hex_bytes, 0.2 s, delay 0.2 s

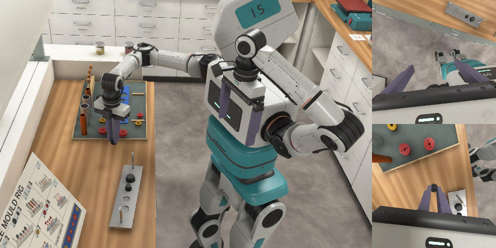R -213 1068 1311, 0 100 0, 92 0 -39, 17. L 191 715 957, 0 100 0, -47 0 88, 128. Base. Camera 1169, 4 60 80, 100 -7 0

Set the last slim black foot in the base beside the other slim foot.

6189668088007F0702FF1800800800800800800000800800800
